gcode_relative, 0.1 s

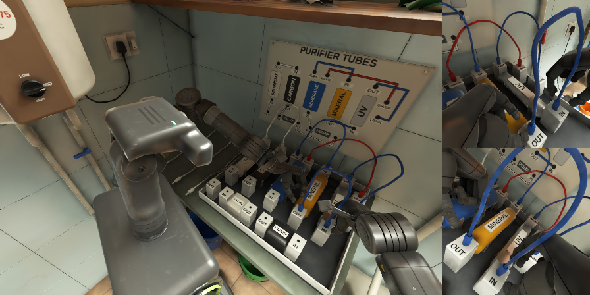R 472 -196 1021, 2 12 -99, 90 42 7, 30, tips 15 24 125, 24 69 125, 6 70 125, -10 40 66, -22 40 59. L 455 -70 1027, -10 -60 -79, -99 15 1, 11, tips 16 -29 125, 15 -65 125, 6 -43 71, -10 -41 64, -21 -39 59. Base. Camera 28 -249 1569, 43 63 -65, 82 -57 0

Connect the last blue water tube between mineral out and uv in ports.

T1 G91 G1 X-4.9 Y-7.6 Z5.6 A0.5 B0.5 C0.0 S30.1
T1 M100 (little) 0.2 -1.0 0.3
T2 G91 G1 X5.1 Y13.3 Z13.7 A1.1 B-1.2 C-1.6 S10.3
